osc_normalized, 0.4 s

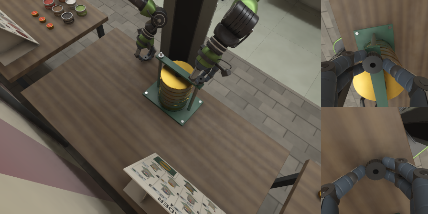R 122 -141 23, 0 0 -100, -76 64 0, 24, tips 0 -21 146, 12 20 147, -12 20 147. L 328 164 262, 0 0 -100, 82 -58 0, 22, tips 0 19 145, 12 -20 146, -12 -21 146. Base. Camera 788 147 851, -45 -12 -89, -35 93 6

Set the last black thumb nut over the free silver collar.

[0.091, 0.075, 0.288, 0.000, 0.002, 0.224, 0.86, 0.000, 0.006, -0.007, 0.000, 0.000, 0.000, 0.000, 0.000, 0.000, 0.000, 0.000, 0.000, 0.000, 0.000, 0.000, 0.88, 0.000, 0.000, 0.000, 0.000, 0.000, 0.000, 0.000, 0.000, 0.000, 0.000, 0.000, 0.000]
